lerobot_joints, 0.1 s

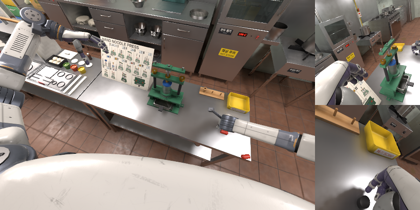R joints 50 54 -97 98 17 -68 116, 481 -340 787, -1 0 -100, 75 -66 0, 25, tips 15 19 124, 15 75 126, 6 43 74, -10 40 66, -21 39 60. L joints 54 58 -33 67 116 -88 -45, 567 375 1143, -15 -42 -90, -59 76 -26, 90, tips 15 6 124, 20 -99 125, 4 -99 125, -12 -99 121, -28 -99 105. Torso joints 809. Base. Head 9 58. Camera 118 11 1506, 52 8 -85, 16 -99 0
{"right_j1.pos": 49.9, "right_j2.pos": 54.0, "right_j3.pos": -97.1, "right_j4.pos": 97.9, "right_j5.pos": 16.6, "right_j6.pos": -67.8, "right_j7.pos": 116.3, "right_grip.pos": 26, "right_thumb_x.pos": 15.1, "right_thumb_y.pos": 19.3, "right_thumb_z.pos": 124.3, "right_index_x.pos": 15.1, "right_index_y.pos": 74.6, "right_index_z.pos": 125.7, "right_middle_x.pos": 6.1, "right_middle_y.pos": 43.2, "right_middle_z.pos": 74.3, "right_ring_x.pos": -9.8, "right_ring_y.pos": 40.1, "right_ring_z.pos": 65.8, "right_little_x.pos": -21.1, "right_little_y.pos": 38.8, "right_little_z.pos": 59.7, "left_j1.pos": 54.3, "left_j2.pos": 57.7, "left_j3.pos": -33.1, "left_j4.pos": 67.1, "left_j5.pos": 116.4, "left_j6.pos": -87.6, "left_j7.pos": -44.5, "left_grip.pos": 94, "left_thumb_x.pos": 14.9, "left_thumb_y.pos": 5.8, "left_thumb_z.pos": 124.4, "left_index_x.pos": 20.4, "left_index_y.pos": -99.2, "left_index_z.pos": 125.2, "left_middle_x.pos": 4.2, "left_middle_y.pos": -99.4, "left_middle_z.pos": 125.2, "left_ring_x.pos": -12.1, "left_ring_y.pos": -99.4, "left_ring_z.pos": 121.4, "left_little_x.pos": -28.2, "left_little_y.pos": -99.1, "left_little_z.pos": 105.1, "t1.pos": 809.2, "forward.pos": 0.0, "left.pos": 0.0, "turn_left.pos": 0.0, "pan.pos": 9.0, "tilt.pos": 58.0}

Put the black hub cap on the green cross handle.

{"right_j1.pos": 49.9, "right_j2.pos": 54.0, "right_j3.pos": -97.1, "right_j4.pos": 98.0, "right_j5.pos": 16.6, "right_j6.pos": -67.9, "right_j7.pos": 116.3, "right_grip.pos": 20, "right_thumb_x.pos": 15.1, "right_thumb_y.pos": 24.3, "right_thumb_z.pos": 124.3, "right_index_x.pos": 15.1, "right_index_y.pos": 68.6, "right_index_z.pos": 125.7, "right_middle_x.pos": 6.1, "right_middle_y.pos": 43.2, "right_middle_z.pos": 74.5, "right_ring_x.pos": -9.9, "right_ring_y.pos": 40.2, "right_ring_z.pos": 65.7, "right_little_x.pos": -20.8, "right_little_y.pos": 38.7, "right_little_z.pos": 59.8, "left_j1.pos": 54.3, "left_j2.pos": 57.7, "left_j3.pos": -33.1, "left_j4.pos": 67.1, "left_j5.pos": 116.4, "left_j6.pos": -87.6, "left_j7.pos": -44.5, "left_grip.pos": 94, "left_thumb_x.pos": 15.0, "left_thumb_y.pos": 6.1, "left_thumb_z.pos": 124.4, "left_index_x.pos": 20.5, "left_index_y.pos": -100.0, "left_index_z.pos": 125.2, "left_middle_x.pos": 4.3, "left_middle_y.pos": -98.8, "left_middle_z.pos": 125.1, "left_ring_x.pos": -12.1, "left_ring_y.pos": -99.4, "left_ring_z.pos": 121.4, "left_little_x.pos": -27.9, "left_little_y.pos": -98.6, "left_little_z.pos": 105.1, "t1.pos": 809.2, "forward.pos": 0.0, "left.pos": 0.0, "turn_left.pos": 0.0, "pan.pos": 8.9, "tilt.pos": 58.0}
